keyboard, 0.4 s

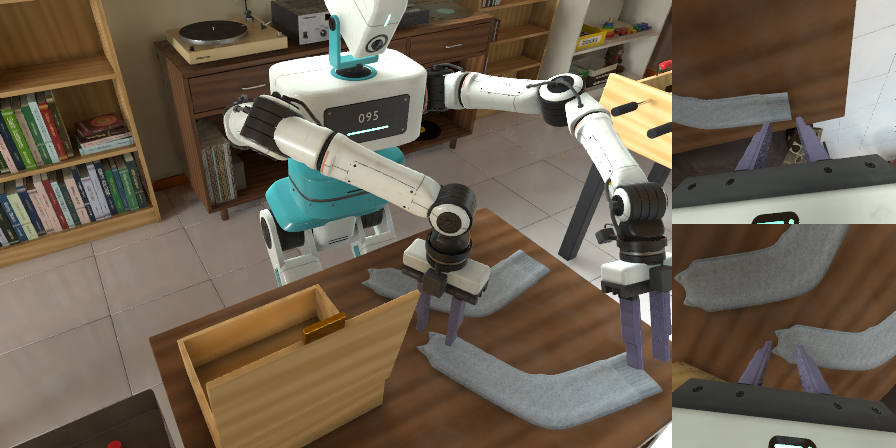R 181 672 556, 4 100 -2, 80 -4 -60, 45. L 523 667 498, 13 85 -52, 95 4 32, 46. Base. Camera 718, 0 62 79, 100 0 0

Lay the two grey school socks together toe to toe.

R> d1 f30 s2 x15 L> d4 f30 s2 x16
